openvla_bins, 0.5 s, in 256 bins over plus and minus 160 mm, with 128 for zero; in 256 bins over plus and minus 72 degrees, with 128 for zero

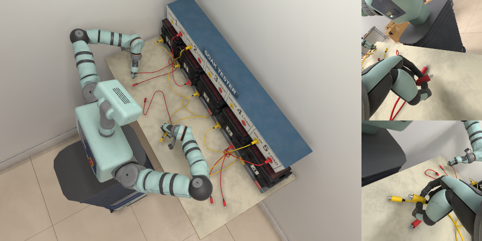R -75 71 1270, -10 42 90, -65 -72 26, 1, tips 15 29 89, 17 49 91, 5 37 53. L -283 -277 1432, -17 35 92, -5 -94 34, 1, tips 15 -28 90, 15 -48 91, 5 -36 54. Base. Camera 1265, 2 -38 -93

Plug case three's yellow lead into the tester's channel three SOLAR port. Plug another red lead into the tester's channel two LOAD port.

140 97 114 140 141 72 0 128 128 128 128 127 127 128 129 127 146 114 123 140 173 162 0 128 128 128 128 128 128 128 127 127 128 128 128
